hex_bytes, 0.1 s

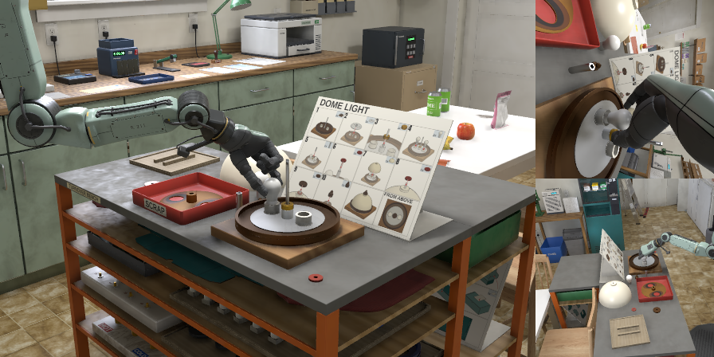R 0 490 1434, 55 79 -28, 45 0 89, 38, tips 19 17 149, 20 95 150, 8 53 89, -13 48 80. Base. Camera 606, 0 31 95, 100 1 0

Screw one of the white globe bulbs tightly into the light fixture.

8017F880074B7F8719AD88008168008007F2800800800800800800800800800800
